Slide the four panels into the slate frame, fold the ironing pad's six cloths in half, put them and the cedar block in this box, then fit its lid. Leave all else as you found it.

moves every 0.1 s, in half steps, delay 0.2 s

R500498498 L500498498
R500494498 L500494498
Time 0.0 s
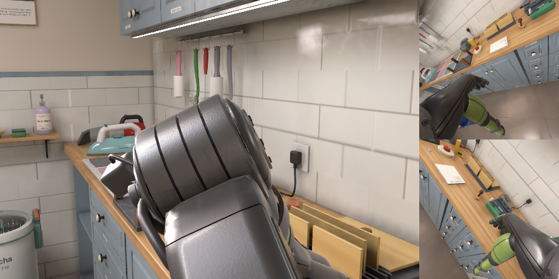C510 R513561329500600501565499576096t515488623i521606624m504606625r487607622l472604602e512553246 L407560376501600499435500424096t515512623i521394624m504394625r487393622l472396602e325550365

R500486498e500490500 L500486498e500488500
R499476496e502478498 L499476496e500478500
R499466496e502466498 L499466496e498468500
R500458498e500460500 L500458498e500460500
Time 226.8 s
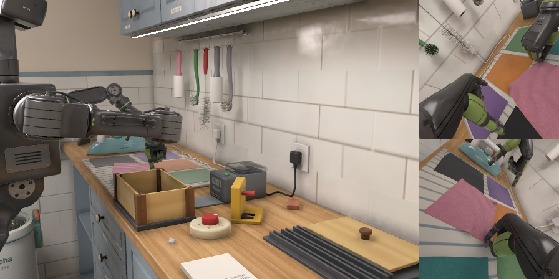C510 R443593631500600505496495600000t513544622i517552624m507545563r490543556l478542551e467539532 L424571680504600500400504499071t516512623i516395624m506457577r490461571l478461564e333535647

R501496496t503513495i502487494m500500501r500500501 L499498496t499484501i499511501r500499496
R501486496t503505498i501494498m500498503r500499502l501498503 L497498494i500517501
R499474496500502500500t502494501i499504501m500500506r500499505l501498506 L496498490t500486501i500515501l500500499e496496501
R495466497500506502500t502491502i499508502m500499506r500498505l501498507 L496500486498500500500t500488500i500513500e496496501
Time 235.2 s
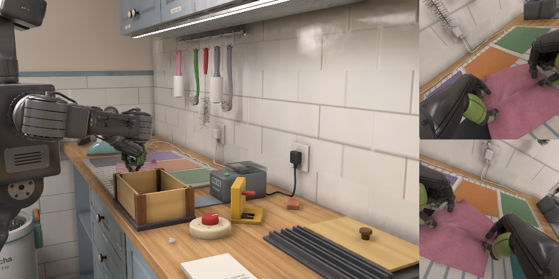C510 R425593633497597524599500515001t516535624i516558625m507543572r490540565l479540558e443542553 L421593665503597476401499485023t515479625i515426625m506457574r490460566l479461559e327544645

Ri499505501m500500502 L497506496t501478495i502521495m500500497r500500497l501500497
Rt499495501 Lt501487497i501514497m500500497r500500497
Rt500494501i499506501 L499502496t500497500i500502501m500500497r500500497l501499498
L499502496t499502502i499497502m500500497r500500497l501499498
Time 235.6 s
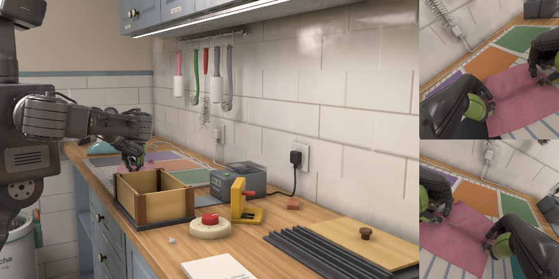C510 R425593633497597525599500515002t515534624i516560625m507543574r490540566l479540559e444542553 L421594665502597475401498485000t516460621i517444622m506457570r490460562l479461556e327544645

Rt500493501i499506501 L501504494t499504502i499496502m500500497r500500497l500500498
Ri499506501 Lm500500497l500500498
Rt499494501i499506501 L499506496m500499498r500499499l500499499
Ri499506501 Lm500499500
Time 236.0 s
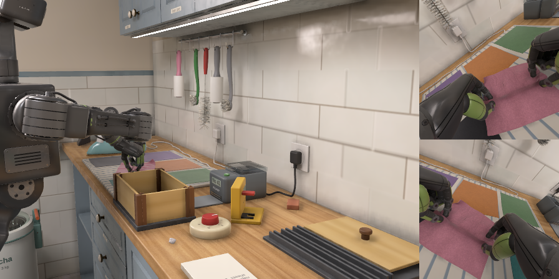C510 R425593633497597525599500515006t516531624i516562625m507543575r490540566l479540559e444542553 L421594665502597476401499485000t516461622i516443623m506457567r490460559l479460553e327544645

Rt499494501i499506501 Lt499507502i499494502m500500502r500500501l500500502
Lt499512502i498490502m500499504r500502503l501502503
Lt499514502i498489502m500499505r500500506l500501505
Ri499505501 Lt499514502i498488502l500501504
Ri499505501 Lt499512502i499489502r499499503
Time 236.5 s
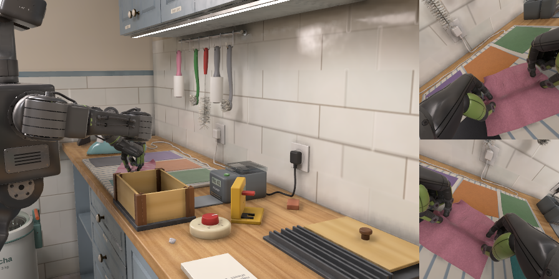C510 R425593633497597525599500515009t516530624i515563625m507543575r490540566l479540559e444542553 L421594665502597476401499485004t516467623i516440624m507455570r491461563l479461556e327544645

Rt498496501 L497508496t499510502i499489502m500500502l500500502
L497508496t499509502i499489502r500500501l500500501
Rt498496500 L497508496t499501501i499496501m500501502
L497508496t500490498i501508498m500501500r500500499l500500499
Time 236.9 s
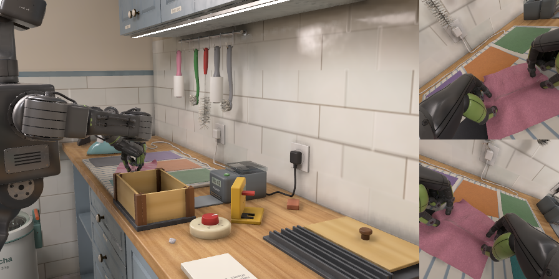C510 R425593633497597525599500515009t515530625i515564625m507543575r490540566l479540559e444542553 L421593665503597476401499485015t516474624i516434625m507455573r490460566l479461560e327544645

Rt498497500 Lt501481495i502516495m500500497r500500497l501500497
R501504496t500501500i499500500 L497506496t502478493i503519494m500500497
Rt501509498i501492498m500500498r500500499l500500499 Li502512496m500500497r500500497l501499497
Rt502517495i503484495m500500497r500500497l500500497 Lt500489496m500500497r500500497
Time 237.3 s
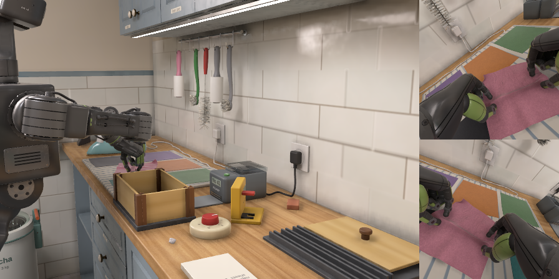C510 R425593633497597525599499515011t515528624i515564625m507543575r490540566l479540559e444542553 L421594665502597475401498485000t517462621i517446621m507456571r490460563l479461557e327544645

R499504496t502520494i503481493m500500497 L499502496i501509497m500500497r500500497l500500498
Rt501512496i502488496m500500497r500500497l501501498 L499504496t501488496m500500497r500500497l500500498
R500502498t501506498i501495498m500500497r500500497l501501498 Lt500489497m500500497l500500498
Rt500505499i500496499m500500497r500500497l501501498 Lt500492498i500506499m500500497r500499497l500499498
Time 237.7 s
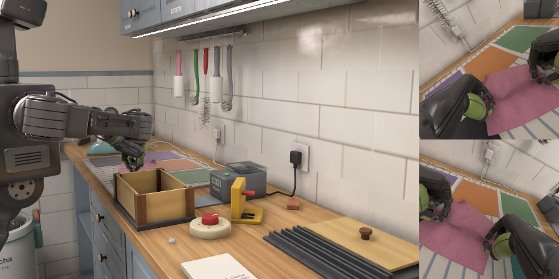C510 R425594633497597524599500515000t516538622i517554623m507543571r490540562l479540556e444542553 L421594665502597475401498485000t517461622i517446622m507456567r490460560l479460554e327544645

Rt500502500i500499500m500500497r500500497l500500498 L499506496t500496499i500502500m500500497l500499498
Rt500499501i500500501m500500497r500500497l500500498 Lt500498500i500500501
R500504498t500503500i500497500m500500497r500501498 Lt500496499i501503499r499499499l500499499
Rt500507498i501493498m500500497l500501499 Lt500490497i501509497
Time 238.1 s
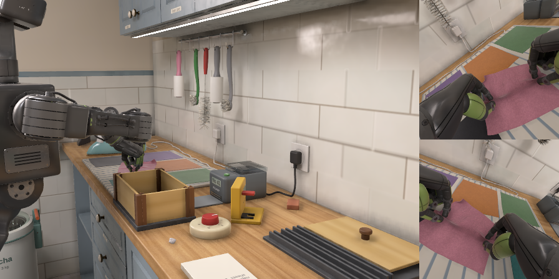C510 R425593633497597524599500515000t516538622i516555624m507544567r490540559l479541553e443542553 L421594665502597476401498485000t516461622i517445623m507455564r490459557l479459552e327545645

Rt501512496i502489496m500501498r499501499l500501499 Lt501487495i502512495r500499499
Rt502516494i503485493m500501498r499501499 Lt501485495i502513495r500499499
Ri503484493l500500499
Rr500501499 L499506496i502514494
Rm500500499r500501499 Lt501485494m500499499
R502504498r500501499 Li503515494
Rt501517493r500501499
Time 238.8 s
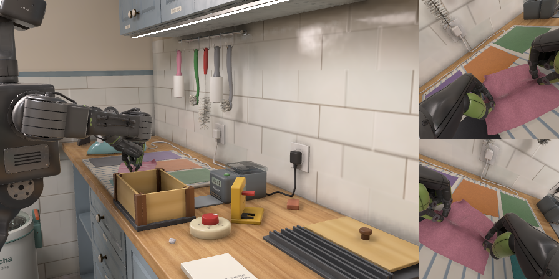C510 R425593633496597525599500515000t516539623i517554624m507545563r490542556l478541551e443542553 L421594665502597475401498485000t517460622i517445624m507455562r490458556l478458551e327545645

L499506496
Lt500484494
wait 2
Li501516493
hold
R502502498 L499504496
R502498498 L500500498
R502492498 L500494498
R502482498 L497484496
R501470496t501512496i502488496 L497472494
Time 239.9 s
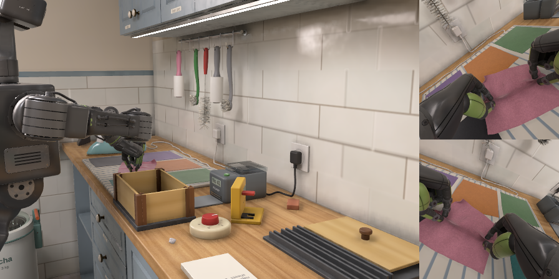C510 R425593633496597524599500515000t516539623i517554624m507545563r490543556l478541551e444541553 L421593665502597475401498485000t516460623i516445624m507455562r490458556l478458551e327544645

R501464494t500506498i500494498l500501499 L497462494
R501462494500500502500 L497458494500500498500
R501462494500496502500t500507498 L495460493500498498500
R503462491500494500500i501494498 L492464489500494500500
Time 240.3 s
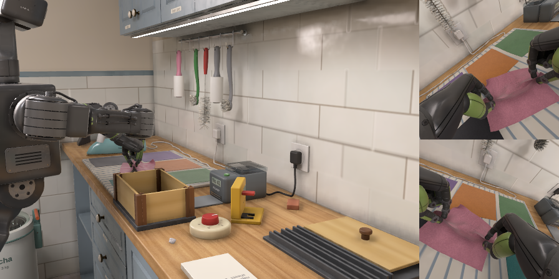C510 R425587632496597524599500515000t516538623i516554624m507545563r490543556l478542551e445538553 L420587665502597475401499485000t516460623i516445624m507455562r490458556l478458551e325542646

R502464488500490500500 L492464487500490500500
R504464487500488500500e520470489 L490464485500490500500
R504464487500488500500e517466491 L489466482500490500500
R504470487500488500500e515472492 L487470484500488500500
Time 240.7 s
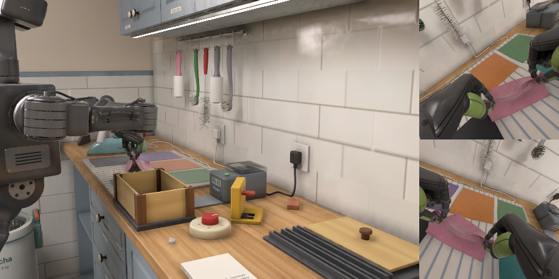C510 R426578630494597524597500523000t516538623i516554624m507545563r490543556l478542550e449532551 L418579662504597475402499478000t516460623i516445624m507455562r490458556l478458551e322539646

R502478488500488502500 L489474483500488500500
R502484489500488502500 L487482484500486500500
R502486489500488500500 L487486484500486500500
R502488489500488500500 L487488484500488500500
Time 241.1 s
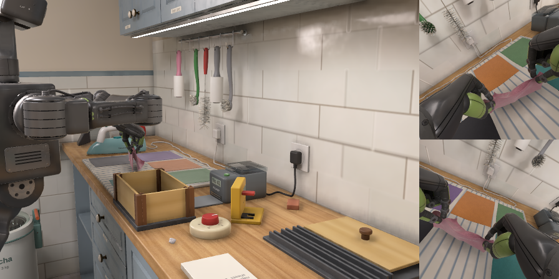C510 R426574629491597523595501531000t516538623i516554624m507545563r490543556l478542550e453528548 L416574660507597476405499470000t516460623i516445624m507455562r490458556l478458551e317536645

R502488489500486500500 L487488482500488500500
R502488489500488500500 L487488484500488500500
R502490489500490500500 L490490485500490500500
R501492492500492500500 L492492489500492500500
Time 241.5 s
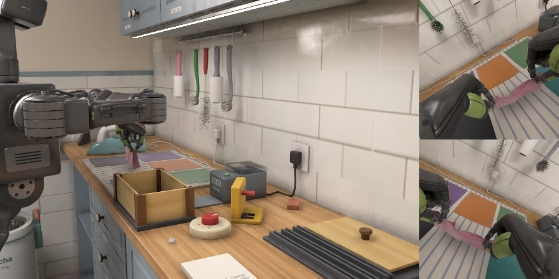C510 R427572627489597522591501541000t516538623i516554624m507545563r490543556l478542550e456527545 L413572656509597477408499460000t516460623i516445624m507455562r490458556l478458551e312535645

R501494494500494500500 L494494491500494500500
R501496496 L497494494
R501498496500498500500 L499496496500498500500
L499496496
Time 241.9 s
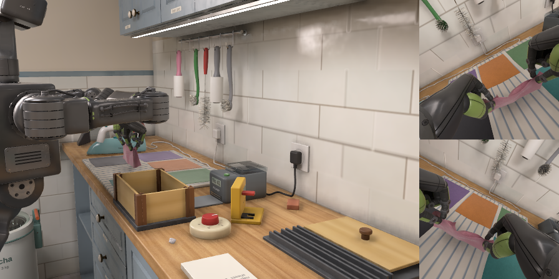C510 R427571626489597521590501544000t516538623i516554624m507545563r490543556l478542550e458526544 L412571655510597477410499457000t516460623i516445624m507455562r490458556l478458551e310535644

hold
hold
hold
R500498498
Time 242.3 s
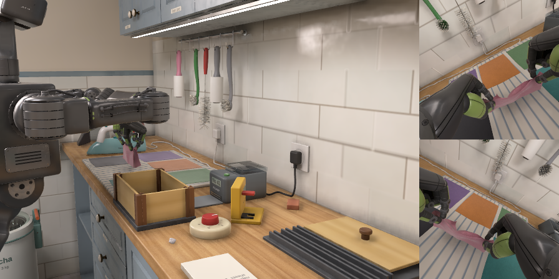C510 R427571626489597521590501544000t516538623i516554624m507545563r490543556l478542550e458526544 L412571655510597477410499456000t516460623i516445624m507455562r490458556l478458551e310534644

hold
hold
hold
hold
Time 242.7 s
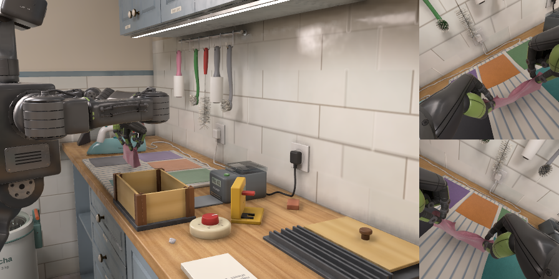C510 R427571626489597521590501544000t516538623i516554624m507545563r490543556l478542550e458526544 L412571655510597477410499456000t516460623i516445624m507455562r490458556l478458551e310534644

hold
hold
hold
hold
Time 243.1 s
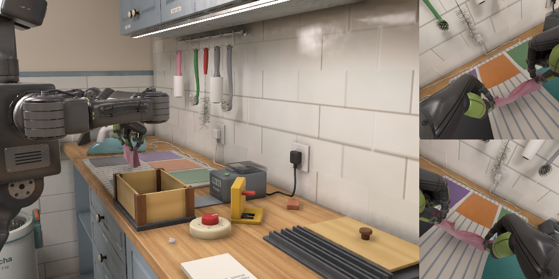C510 R427571626489597521590501544000t516538623i516554624m507545563r490543556l478542550e458526544 L412571655510597477410499456000t516460623i516445624m507455562r490458556l478458551e310534644

hold
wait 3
R499502496502500500500 L497502496502500500500
R497506494 L495506497
R493512493504500497500 L493512495502500498500
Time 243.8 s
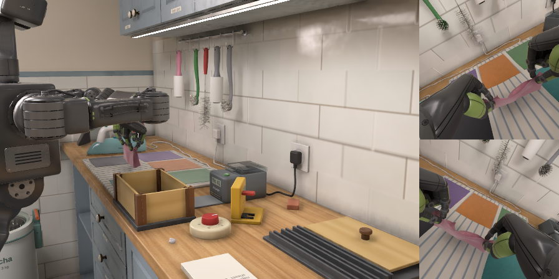C510 R427571626489597522590500544000t516538623i516554624m507545563r490543556l478542550e458526544 L412571655510597477410499456000t516460623i516445624m507455562r490458556l478458551e310535644

R491518491503500495500 L491518493503500495500
R484520488503500495500 L486520490503500493500
R482520487503500493500 L480520487503500493500
R477520485503500493500 L475520486503498493500
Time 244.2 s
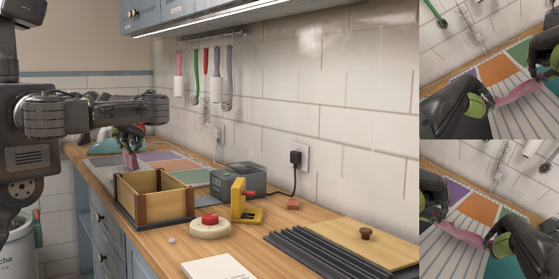C510 R425575625491597524590497544000t516538623i516554624m507545563r490543556l478542550e457528544 L410575654513597479410503456000t516460623i516445624m507455562r490458556l478458551e306535643

R475518484503500495500 L475518484503500495500
R473518484503500495500 L475516484503500495500
R475518484503500495500 L475518484503500495500
R475520486501500496500 L475520486501500496500
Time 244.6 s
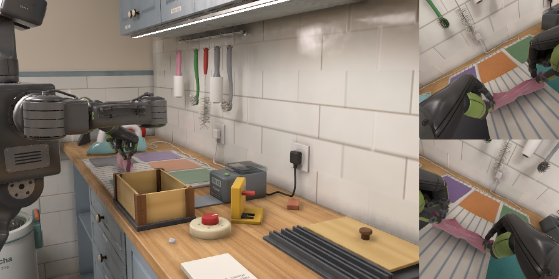C510 R420580622495596526589492544000t516539623i516555624m507545563r490543556l478542550e455530546 L405580652517597481411507456000t516460623i516445624m507455562r490458556l478458551e299535640

R475520486501500496500 L477520485501500496500
R475520486501500496500 L477520485501500496500
R475520484503500495500e485532508 L475520484503500495500t501484493
R475520484e483546507 L475518484
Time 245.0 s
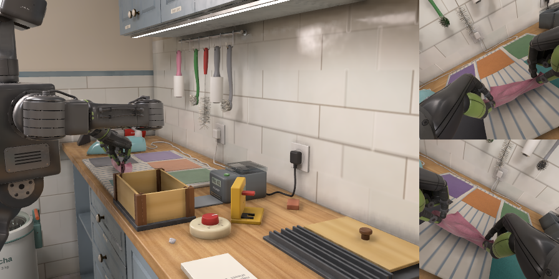C510 R414585620498596527589489544000t516539623i516555624m507545563r490543556l478542550e452533548 L400585649521596483411511456000t516460623i516445624m507455562r490458556l478458551e293534637

R475518484501500496500e483536507 L475516484502500498500
R480514487 L478514487
R482512489502500498500 L482512487502500498500
R486508490 L486508490
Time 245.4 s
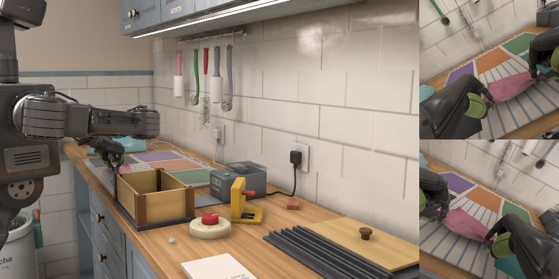C510 R409589617501596529589486544000t516539623i516555624m507545563r490543556l478542550e449540549 L395589647523596484411514456000t516460623i516445624m507455562r490458556l478458551e288533634

R489504492 L491504493500500498500
hold
hold
L499498496
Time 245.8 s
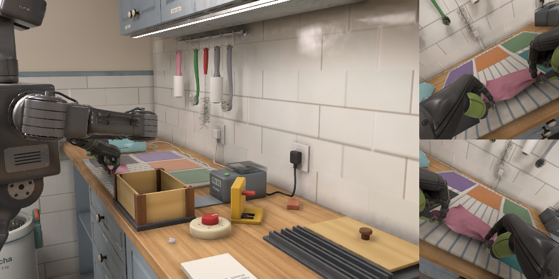C510 R407591616501596529589485544000t516539623i516555624m507545563r490543556l478542550e448541550 L393591646524596484411515456000t516460623i516445624m507455562r490458556l478458551e286532633

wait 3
R497498496t500506498i501494498l500499501 L497498496t501484494i503515494r500499500
R495500495t500501499i500499499m500500502r500499502l501498502 L495498495t500493497i501508497m500500502r500501502l500500501
R493500493t499492501i499509501m500499504r500499504l501497504 L495498493t499507500i499494500m500502507r500502507l500501503
R493498493t500486501i499514501m499499509r500498508l500499505 L495498493t499515501i498486501m500503509r500502508l501502504
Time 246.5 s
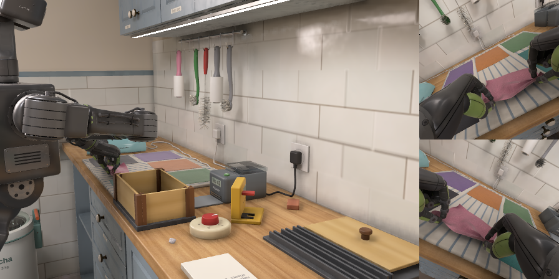C510 R407591616501596529589485544000t516538623i516555624m507545563r490543556l478541551e448541550 L392591646524596484411515456000t517460623i517445624m507455563r490458557l478458552e285531633

R493498495t500487501i499513501m499499506r500499505l500499504 L493500493t499516502i499485502m499501508r500501506l500501503
R493500495 L493500495t499510501i499491501r500501503
R495500493m500500502r500500502l501500502 L495498495r500500502l500500502
R495500493m500500502 L495498493t500501500m500500502
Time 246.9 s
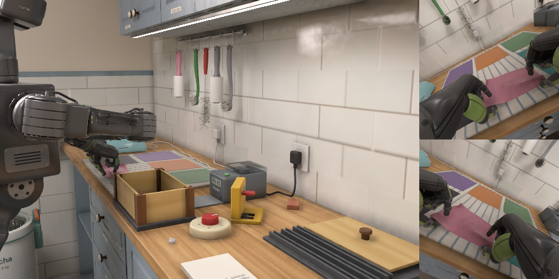C510 R405591615501596529589485544016t515525624i515569625m506543571r490541563l478539557e447541551 L390591645524596484411515456016t515475624i515431625m506457573r490460565l478460556e284531632

R493498495m500500502r500500502l500500502 L493498493m500500501
R493498495m500500502 L493498495l500500502
Rr500499501l500500501 L497498494
Rl501500501
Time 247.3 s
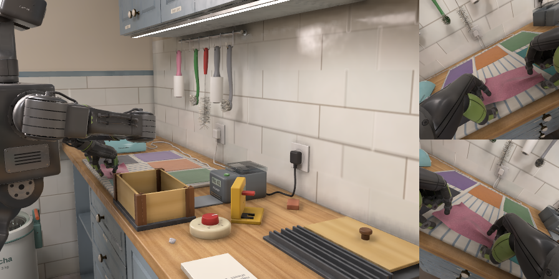C510 R404591614501596529589485544018t515524624i515570625m506543573r490541565l478539559e446542551 L389591644524596484411515456018t515476624i515430625m506457574r490460566l478460558e283530631

Ll501501501
hold
R499496496t500497500i500503500 L500496498t500503500i500497500
R497490496 L497490496500500502500
R497480496498500502500t500494500i500506500 L497480496t500506500i500494500
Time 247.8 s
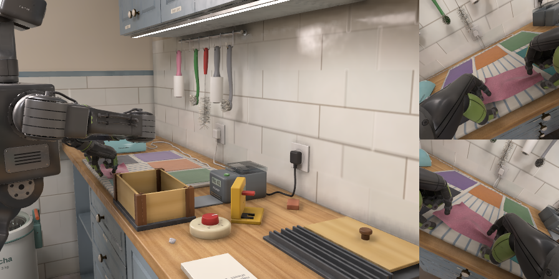C510 R404591614501596529589485544020t515522624i515572625m506543574r490540566l479539560e446542551 L389591644524596484411515456020t515477624i515429625m506457574r490460566l479461559e283530631

R500468498497500505500 L502468498499500504500
R508458501497500505500 L511458502497502507500
R524450508497500507500 L526450510495502509500
R539446516495500509500 L539446516495500509500
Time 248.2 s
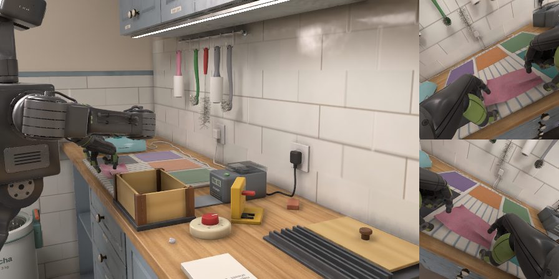C510 R404584615499596527589489544027t515518624i515577625m506543574r490540566l479539560e447539551 L390584645520596483411511456027t515482624i515424625m506457574r490460566l479461559e283529632

R550454522495500507500e526456486 L548454521497500509500
R555468526497500507500e526462484 L554466524497500507500
R561482527 L561480529e564512532
R565492528498500502500 L564492530500500502500e569512529
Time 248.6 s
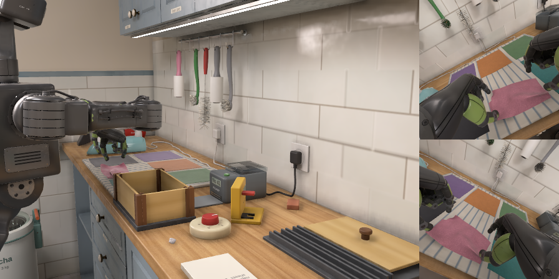C510 R415576620493597524590495544028t515517624i515577625m506543574r490540566l479539560e453531548 L401575650515597479410504456027t515482624i515424625m506457574r490460566l479461559e295533638

R566496530500500502500 L566496530500500502500
R566498530500500502500 L566500530
R568498530500502502500 L566498532500498502500
R566496530500500502500 L566496530
